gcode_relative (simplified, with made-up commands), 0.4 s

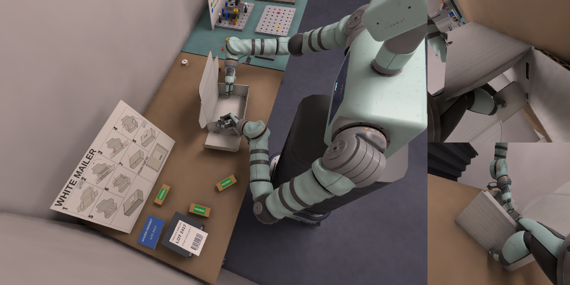R 485 -138 21, -2 27 -96, -9 96 27, 7, tips 13 29 102, 17 48 105, 4 49 105. L 474 69 54, 87 35 -34, -35 94 5, 0, tips 13 -40 103, 13 -48 106, 5 -38 53. Base. Camera 228 515 896, 25 -38 -89, -93 -34 -12

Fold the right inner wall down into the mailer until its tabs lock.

T1 G91 G1 X-0.3 Y-0.2 Z-9.1 A0.0 B0.0 C0.0 S0.0
T1 M100 (thumb) 0.1 -1.5 0.8
T1 M100 (index) 0.1 2.3 0.7
T1 M100 (middle) 0.3 1.3 0.1
T2 G91 G1 X-0.3 Y0.1 Z0.1
T2 M100 (index) 1.0 0.0 -1.0
